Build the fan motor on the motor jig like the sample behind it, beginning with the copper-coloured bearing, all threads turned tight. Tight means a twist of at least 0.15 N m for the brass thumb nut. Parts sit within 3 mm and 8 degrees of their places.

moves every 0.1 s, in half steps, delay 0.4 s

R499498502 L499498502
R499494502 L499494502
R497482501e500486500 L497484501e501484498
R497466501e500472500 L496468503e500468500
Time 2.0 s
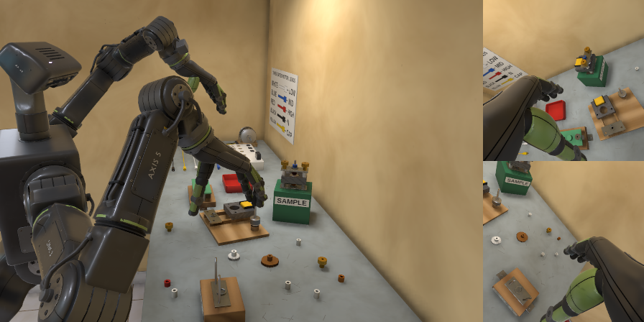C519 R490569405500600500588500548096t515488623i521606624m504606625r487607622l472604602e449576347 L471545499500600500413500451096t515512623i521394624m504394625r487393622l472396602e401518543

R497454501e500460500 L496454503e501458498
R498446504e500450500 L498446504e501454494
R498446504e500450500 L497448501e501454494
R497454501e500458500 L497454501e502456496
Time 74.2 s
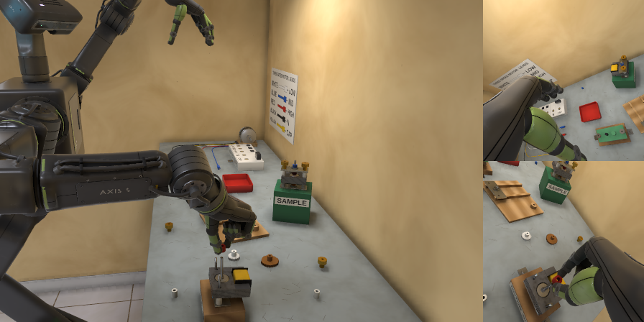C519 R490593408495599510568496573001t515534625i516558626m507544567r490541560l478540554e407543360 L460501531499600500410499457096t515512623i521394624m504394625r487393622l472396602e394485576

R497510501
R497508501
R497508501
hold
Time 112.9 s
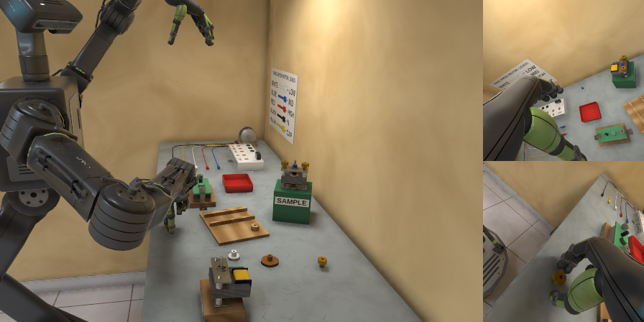C519 R449625487500600502470498595034t515522624i524572625m506572625r490540566l479539559e448569390 L460501531499600500410499457096t515512623i521394624m504394625r487393622l472396602e394484576

Rt500505500i500496500m500495500
Rt500504500m500495500
Rt500504500i500496500m500495500
Rt500505500i500496500m500495500
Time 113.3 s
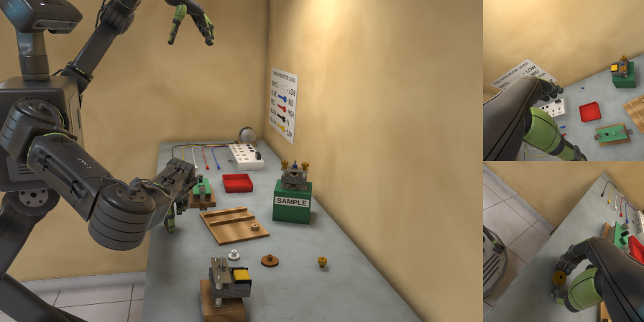C519 R449625487500600502470498595026t515527625i524568625m506568625r490540566l479539559e448569390 L460501531499600500410499457096t515512623i521394624m504394625r487393622l472396602e394484576

Ri500496500m500495500
Rt500500499i500501500m500495500
Rt500504499i499499500m500499499
Rt501509497i499497499m500498498r500500497l500500498
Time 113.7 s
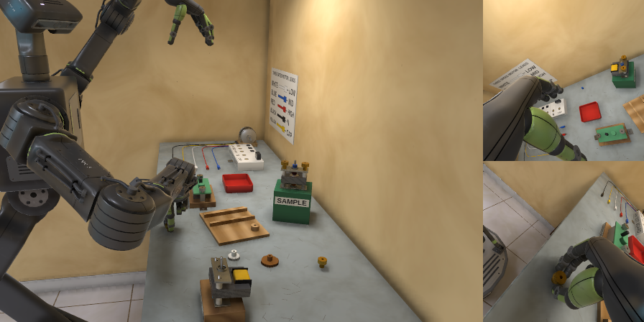C519 R449625487500600502470498595017t515531625i524564625m506562625r490540566l479539559e448569390 L460501531499600500410499457096t515512623i521394624m504394625r487393622l472396602e394484576

Rt500507499i500498500m500500499
Rt500505499m500498499r500500497l500500497
Rt500505499i500497499r500500497
Rt500506498m500497499l500500498
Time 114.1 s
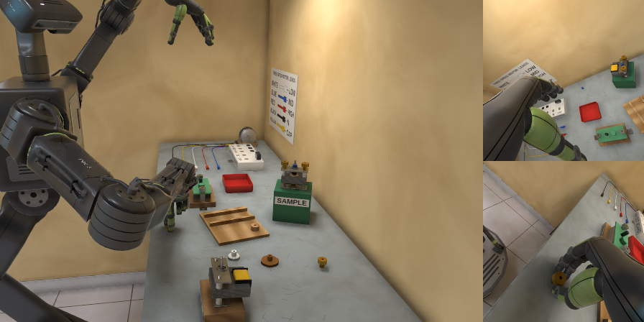C519 R449625487500600502470498595015t515532625i524564625m507560626r490540566l479539559e448569390 L460501531499600500410499457096t515512623i521394624m504394625r487393622l472396602e394484576

Rr500501498l500501498
Rr500501498
R498492499500502500500l500501498
R500462496500508500500
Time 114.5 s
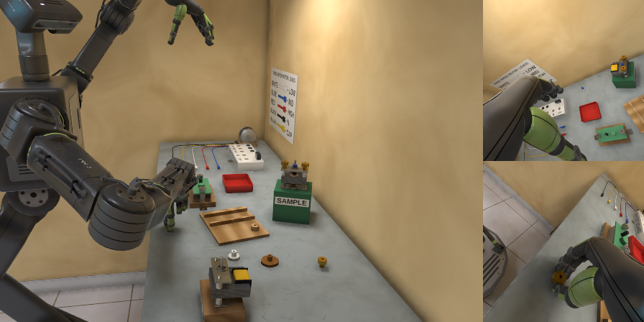C519 R449625486500600502470498595014t515533625i524564625m507560625r490540562l479539556e448569390 L460501531499600500410499457096t515512623i521394624m504394625r487393622l472396602e394484576

R502430488500514500500r500501499
R512416466500522500500
R524418440500530500500
R534434418500538500500t501507498i499496499m499496498r500501499
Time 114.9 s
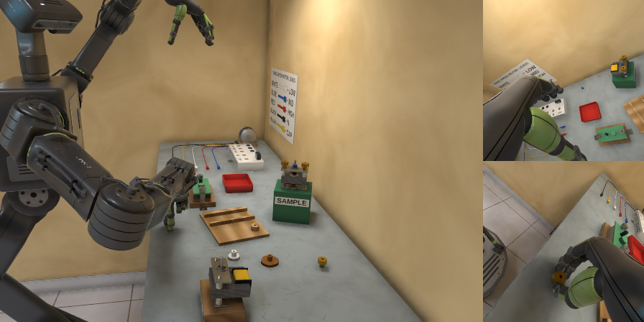C519 R449624486499600502471498596014t515533624i524564625m507560625r490541560l478541554e448569390 L460501531499600500410499457096t515512623i521394624m504394625r487393622l472396602e394484576

R540454408500542500500t501508498r499501498l500501499
R543468401500546500500i499495499l500501498
R543474401499548502500r500501498
R545476402499550502500t500507498i499496499m500497499
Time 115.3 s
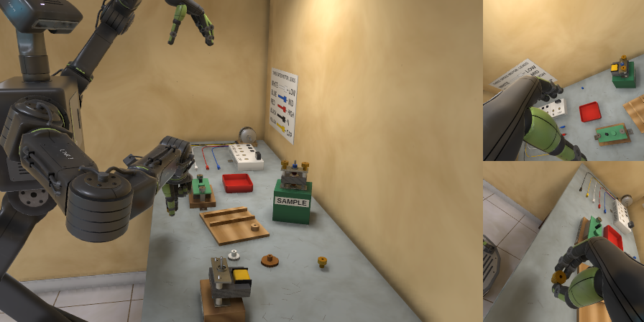C519 R453607477500600503490497599014t515533624i524564625m507560625r490542559l478541553e443560381 L460501531499600500410499457096t515512623i521394624m504394625r487393622l472396602e394484576

R545476402500550500500t500505499m500498500l501500500
R543476401498550499500r500499501l501499501
R544476399498550499500e433474481
R543476401500550500500i500497499
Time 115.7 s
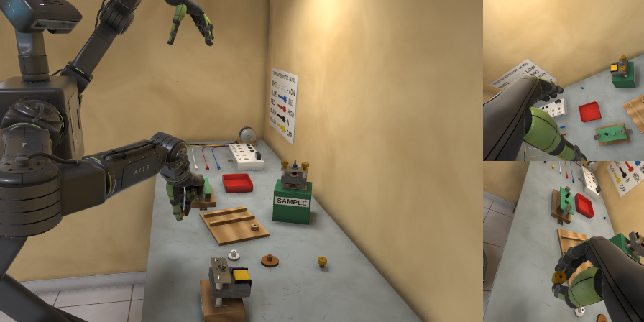C519 R463600455500600503525497597013t515533624i524564625m506560625r490543557l478542552e424550366 L460501531499600500410499457096t515512623i521394624m504394625r487393622l472396602e394484576

R544474399500548500500
R544476399497544501500
R543482401497540501500
R544494403498536499500
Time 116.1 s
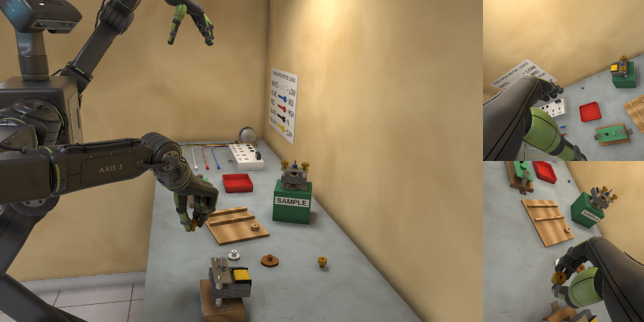C519 R473595433502600503558497581014t515533624i523564625m506560625r490542558l479541552e407542360 L460501531499600500410499457096t515512623i521394624m504394625r487393622l472396602e394484576

R538506414500528500500
R524524445500518500500
R509534475498510499500
R501526494
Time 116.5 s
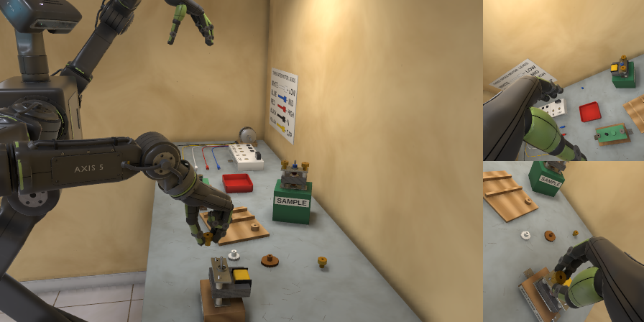C519 R483591411502600502581498558014t515533624i524564625m506560625r490542558l479541552e398539359 L460501531499600500410499457096t515512623i521394624m504394625r487393622l472396602e394484576

Rl500500501
Rr500500501
hold
hold
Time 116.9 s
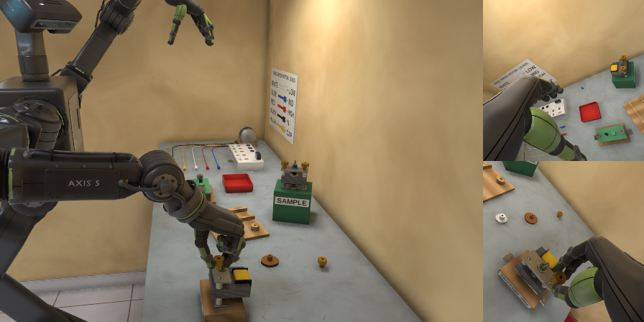C519 R488597400502600502588498548014t515533624i524564625m506560625r490542558l479541552e397538359 L460501531499600500410499457096t515512623i521394624m504394625r487393622l472396602e394484576

R501498503
R504500502
R502502501
R499502502
R496504503
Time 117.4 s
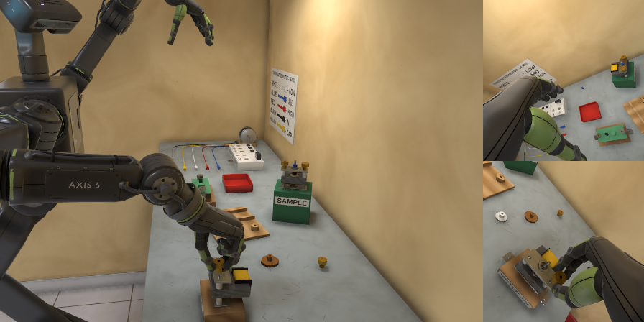C519 R488598400502600501588498548014t515533624i524564625m506560625r490542559l478541553e398538359 L460501531499600500410499457096t515512623i521394624m504394625r487393622l472396602e394484576

R496504503
hold
R499498502
hold
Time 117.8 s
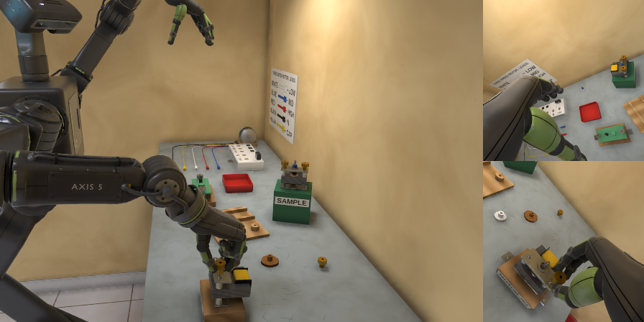C519 R489599400502600501588498548014t515533624i524564625m506560625r490542559l478541553e398538359 L460501531499600500410499457096t515512623i521394624m504394625r487393622l472396602e394484576

hold
R499498502
R500500500
R498502499
R497502501
R496504503
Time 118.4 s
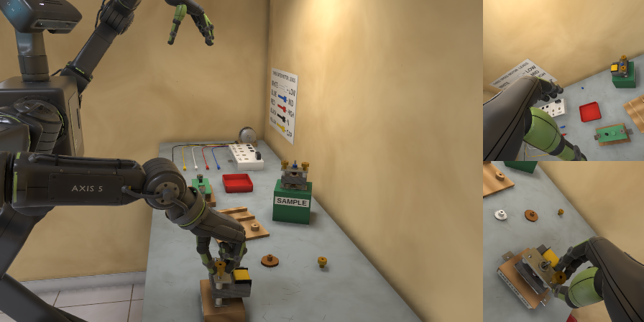C519 R489600400502600501588498548014t515533624i524564625m506560625r490542559l478541553e399538359 L460501531499600500410499457096t515512623i521394624m504394625r487393622l472396602e394484576

R496506503500506500500
R496506503499528502500e494500499
R495504502499552502500t501507498i499496499m500497498r500500499
R494502503499564502500t502508498m500496498l500501499
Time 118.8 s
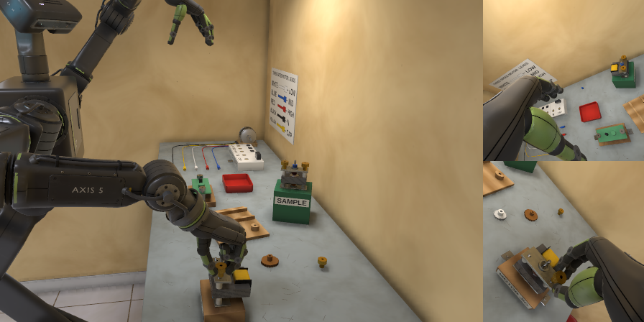C519 R489600400502600501588497548014t515533624i524564625m506560625r490542559l478541553e399538359 L460501531499600500410499457096t515512623i521394624m504394625r487393622l472396602e394484576

R498496504500570500500t502507498m500498499
R500496504500576500500t503508498i499495499r500501499
R500496504499584497500r500501498l500500499
R500494504499584497500
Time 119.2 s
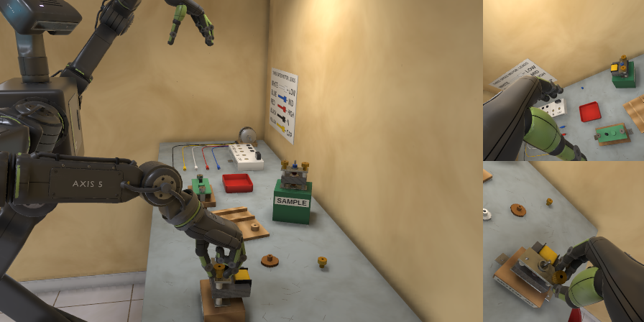C519 R488602400501600501597499524012t514533624i524563625m506558624r490542558l478541553e398538359 L460501531499600500410499457096t515512623i521394624m504394625r487393622l472396602e394485576

R502494505498576499500i499496499
R503492504498554499500t504509498
R503486504498526499500
R503484504
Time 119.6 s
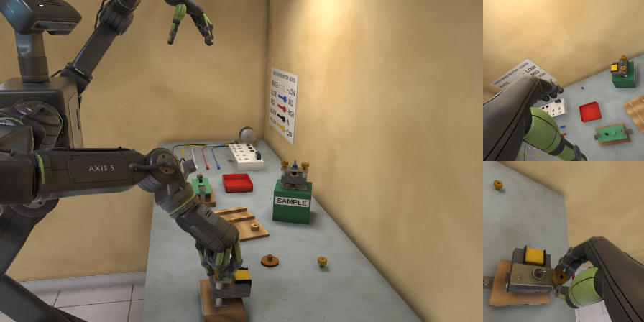C519 R488602400502600500595498468012t514533624i524563625m506557624r490543557l478542552e403540360 L459501531499600500410499457096t515512623i521394624m504394625r487393622l472396602e394485576

hold
hold
R501490503
Rt506510497i500498499l501500499
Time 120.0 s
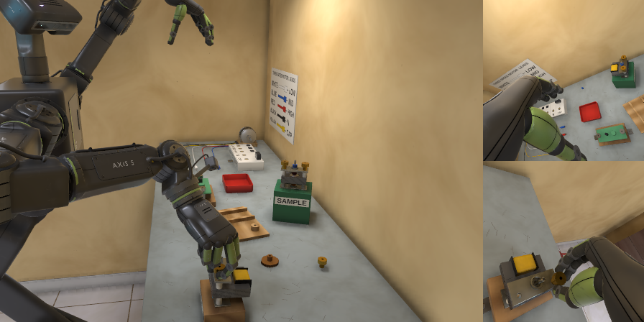C519 R488601401502600499579497439013t513532625i523562625m506558624r490543556l478541551e413545362 L460501531499600500410499457096t515512623i521394624m504394625r487393622l472396602e394485576

Rt503505499i500499500m500499500
Rt499500500i500499500m500499500l500500501
Rt499498500i500502500m500502500l499500501
Rt500496500i500504500m500504500
Rt501490499i500511500m500512500r500499502l500500501
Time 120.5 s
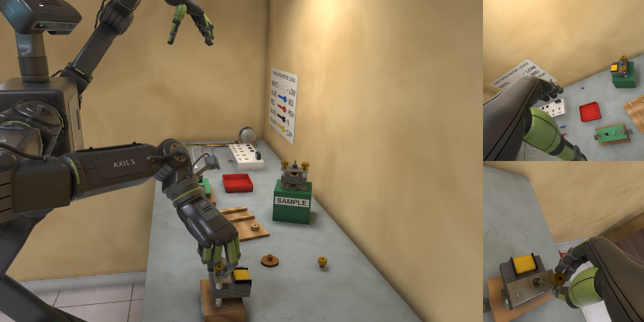C519 R488600401502600499579497439013t513532625i523562625m506558624r490543556l478541551e413545362 L460501531499600500410499457096t515512623i521394624m504394625r487393622l472396602e394485576

Rt503485499i500513500m500517500r500497503l501499504
Rt502489499r500498506l501498505
Rt501495500r500499504l501498505
Rt500501500r500500503l500500503
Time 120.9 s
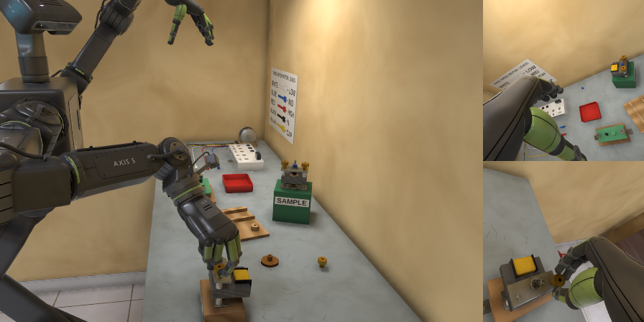C519 R489600401503600499579497439018t512528625i523564625m506560625r490543556l477541552e413545362 L460501531499600500410499457096t515512623i521394624m504394625r487393622l472396602e394485576

Rr500500502l501500502
R489498494r500500502l501500502
R477498480r500500502
R473496478499498502500r500500502
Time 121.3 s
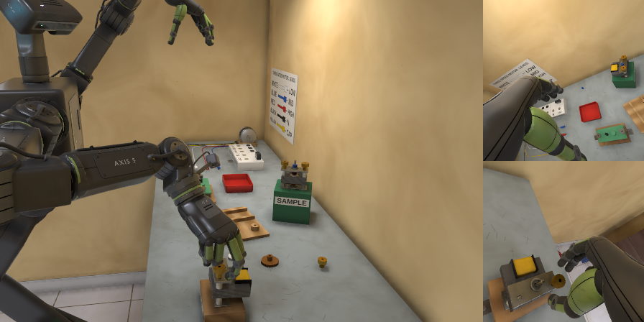C519 R489600401503600499579497439045t515516624i523576625m506576625r490540561l478539557e413545362 L460501531499600500410499457096t515512623i521394624m504394625r487393622l472396602e394485576

R483496489r500500502
hold
hold
hold
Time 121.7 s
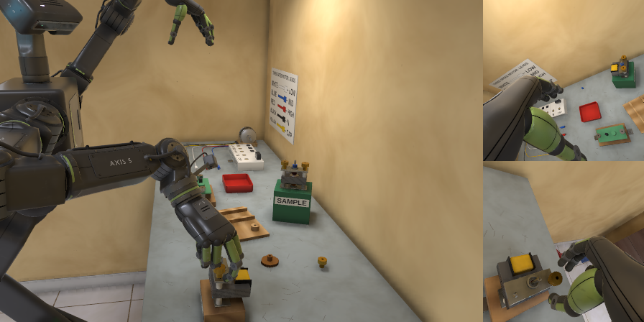C519 R487600399503600499579497439044t515517624i523576625m506577625r490540564l479539559e410543361 L460501531499600500410499457096t515512623i521394624m504394625r487393622l472396602e394485576

hold
R520500538
R536502570499502497500
R518502567
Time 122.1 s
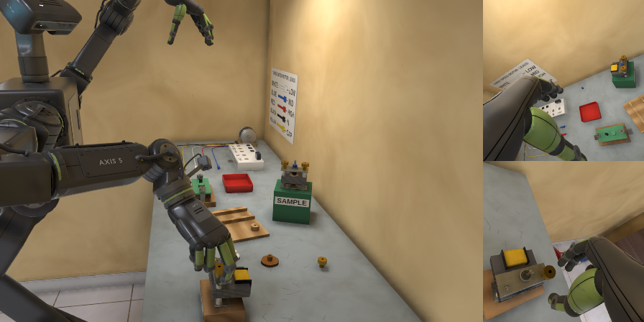C519 R485600397502600498580498440044t515517624i523576625m506577625r490540566l479539559e408542360 L460501531499600500410499457096t515512623i521394624m504394625r487393622l472396602e394485576

R486498542
R469496510
R467496486
R468498471m500498500
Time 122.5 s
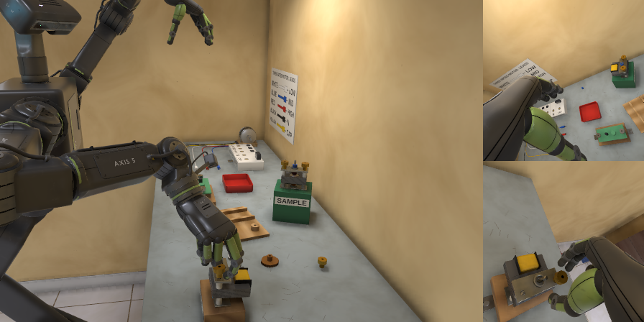C519 R489600404502600499580497440044t515517624i523576625m506577625r490540566l479539559e416547363 L459501531499600500410499457096t515512623i521394624m504394625r487393622l472396602e394485576

R466500463m498494500
R464500466m497488499
R469500469i499495500m498486498
R494500469i497488500m499494499
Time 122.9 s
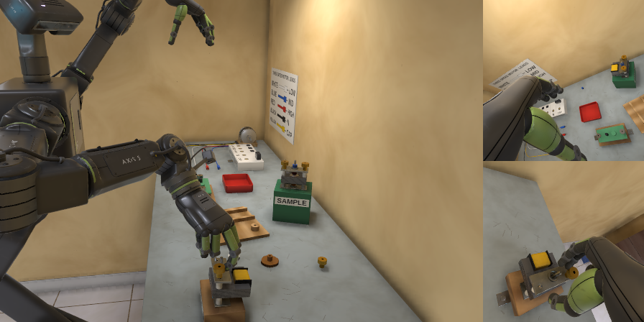C519 R486600409504600499580496440046t515517624i523577625m508582626r490540566l479539559e417547363 L460501531499600500410499457096t515512623i521394624m504394625r487393622l472396602e394485576

R526498478i498488500m500501500
R549498518i499496500
R554500560i500501500
R524500564e565530520
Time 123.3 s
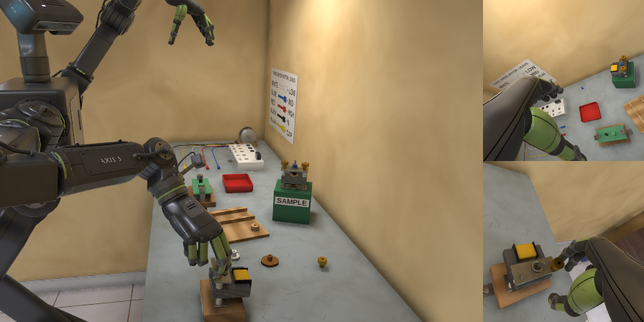C519 R481600401503600498580496440047t515517624i525584625m506575625r490540566l479539559e408542360 L460501530499600500410499457096t515512623i521394624m504394625r487393622l472396602e394485576

R486496542500500500500e525506509
R466494511
R465496485
R468498471
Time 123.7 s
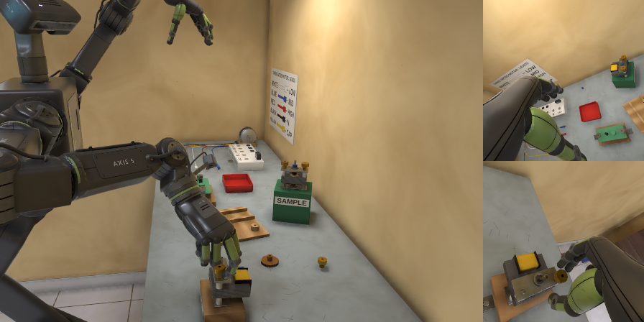C519 R488600404503600498580497439042t515518624i523574625m506576625r490540566l479539559e416547363 L459501531499600500410499457096t515512623i521394624m504394625r487393622l472396602e394485576

R468500462m498495499
R466502463m497488498e458484486
R468500466m498486498e461492488
R492498468i497490499e476498494
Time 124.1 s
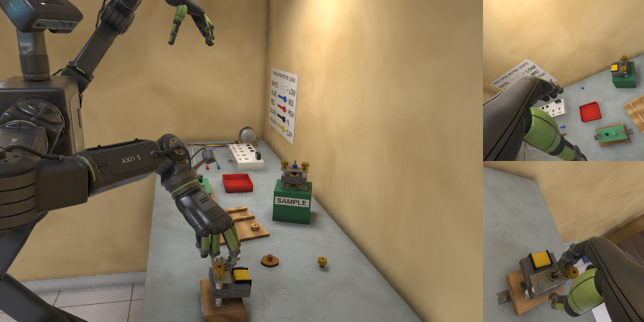C519 R486600409503600499580497440045t515518624i523576625m509581626r490540566l479539559e417546363 L460501531499600500410499457096t515512623i521394624m504394625r487393622l472396602e394484576

R523498479i498489499m499500500e504504500
R548500520i500497500m500503501
R556500560i500501500
R524498564
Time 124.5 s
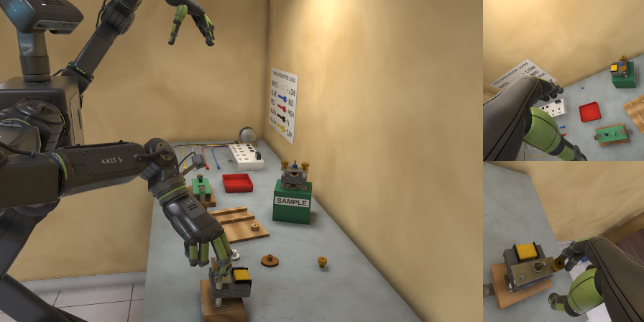C519 R481600401503600498580497440047t515518624i525584626m507575625r490540566l479539559e408543360 L460501530499600500410499457096t515512623i521394624m504394625r487393622l472396602e394484576

R486496542
R465496510
R465496485
R468498471
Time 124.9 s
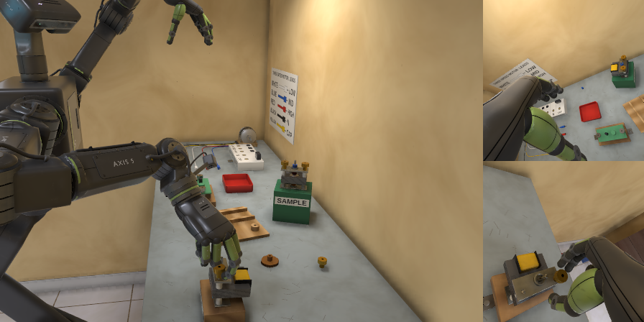C519 R489601404502600499580497440042t515518624i523575625m506576625r490540566l479539559e416546363 L459501531499600500410499457096t515512623i521394624m504394625r487393622l472396602e394484576

R468500462m498495498
R465500460m496489497
R467500464i499497500m497485497
R492500468i497490500
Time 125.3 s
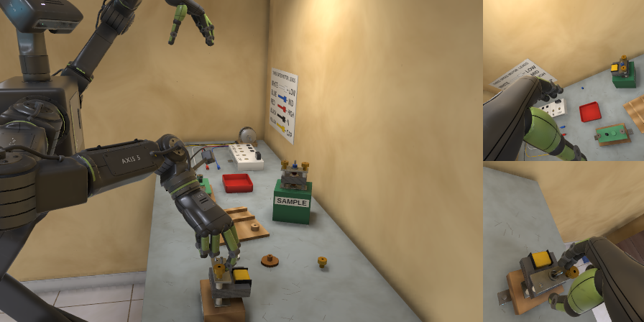C519 R486600409503600499580497440046t515518624i523576625m509581627r490540566l479539559e417546363 L460501531499600500410499457096t515512623i521394624m504394625r487393622l472396602e394484576

R523498479i498489500m500500501
R551498519i500497500
R556500560i501500500m501503501
R525498566i501502500
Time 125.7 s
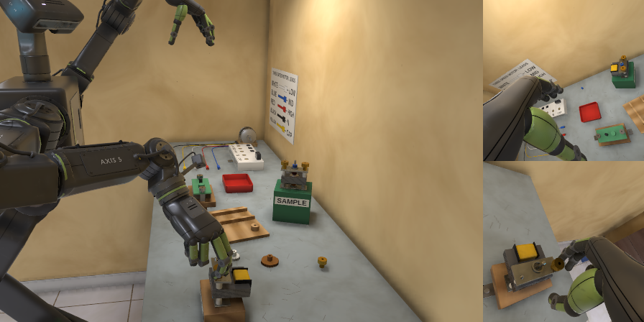C519 R481600401503600498580497440047t515518624i525584625m506576624r490540566l479539559e407542360 L460501530499600500410499457096t515512623i521394624m504394625r487393622l472396602e394484576

R484498541m500501500
R466496508
R466496483
R468496471
